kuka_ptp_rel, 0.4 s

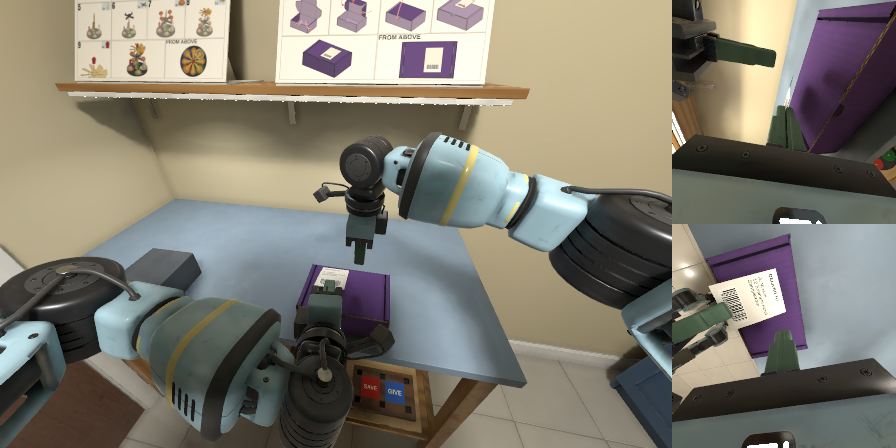R joints 129 13 -87 73 94 -95 -19, 589 -51 138, 0 0 -100, 98 -19 0, 0. L joints 116 16 -105 124 2 -104 12, 527 12 117, 97 -5 -26, -25 5 -97, 0. Torso joints 308. Base. Camera 233 0 467, 83 0 -56, 0 -100 0

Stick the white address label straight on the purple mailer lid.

R: PTP_REL {A1 -0.23, A2 -0.04, A3 -0.11, A4 -0.06, A5 -0.09, A6 0.16, A7 -0.04}
R: GRIP(0.2)
L: PTP_REL {A1 -1.47, A2 -6.15, A3 1.46, A4 -5.23, A5 1.28, A6 -1.04, A7 -0.70}
L: GRIP(0.1)
SET_torso({t1 1.9})
